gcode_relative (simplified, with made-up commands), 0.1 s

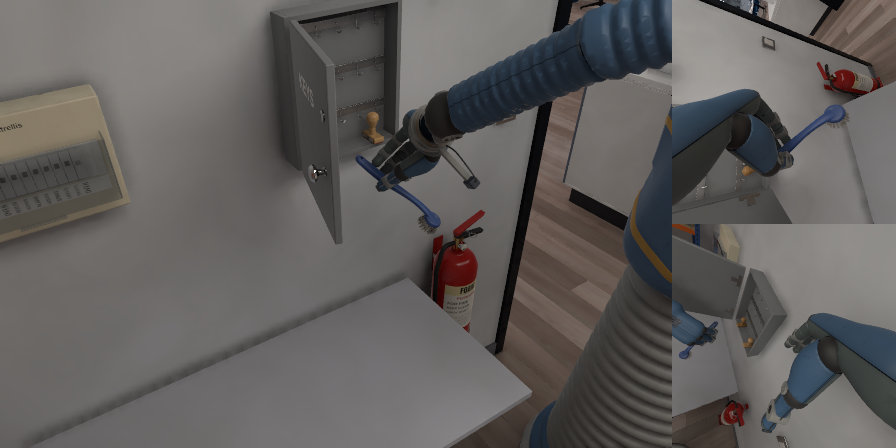R 577 -169 1698, 0 0 -100, 100 0 0, 154, tips 26 -17 196, 37 167 199, 7 168 200, -22 168 194. L 764 174 1325, 64 -12 -75, 24 97 5, 17, tips 26 -51 198, 37 -94 200, 6 -94 199, -21 -88 193. Camera 596 1197 1931, 23 -79 -57, -97 -25 -4

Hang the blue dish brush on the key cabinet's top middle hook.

T2 G91 G1 X0.7 Y-4.0 Z18.7 A-0.5 B-1.6 C-3.8 S2.3
